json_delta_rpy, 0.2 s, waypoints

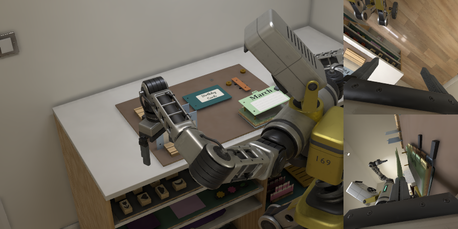R 289 -336 82, 8 99 -7, -1 -7 -100, 1. L 322 360 245, 0 0 -100, 0 100 0, 110. Base. Camera -406 1191 1172, 51 -63 -59, -80 -60 -5

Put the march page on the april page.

{"right": {"position": {"x": -3.0, "y": -2.0, "z": -8.1}, "rotation": {"roll": 0.4, "pitch": 0.9, "yaw": 0.0}, "grip": 0.00}, "left": {"position": {"x": 0.0, "y": 0.1, "z": -0.1}}}
